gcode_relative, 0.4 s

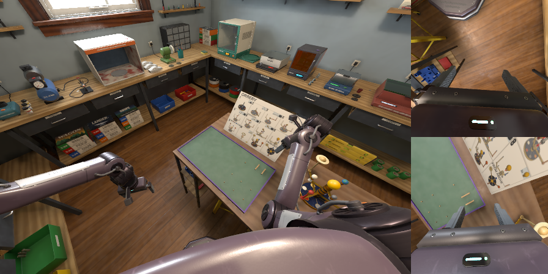R 430 -507 204, 24 3 -97, 11 -99 0, 69. L 458 234 41, 0 0 -100, 0 100 0, 110. Base. Camera 132 -21 756, 64 -17 -75, -26 -97 0

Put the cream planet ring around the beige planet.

M2
